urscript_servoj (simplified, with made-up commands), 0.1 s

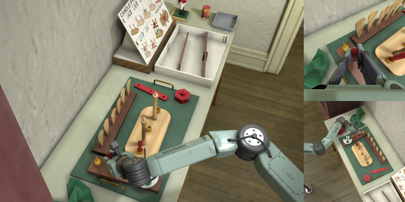R joints 56 99 -97 82 -127 75 85, 912 -292 882, 48 -56 -67, -77 -64 -1, 13. Torso joints 605. Base. Camera 732 327 1910, 4 -66 -75, -100 -9 3
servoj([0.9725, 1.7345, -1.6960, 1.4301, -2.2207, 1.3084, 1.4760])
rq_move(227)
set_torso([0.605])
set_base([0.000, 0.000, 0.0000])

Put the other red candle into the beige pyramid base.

servoj([0.9714, 1.7924, -1.6428, 1.4078, -2.1557, 1.3444, 1.4157])
rq_move(255)
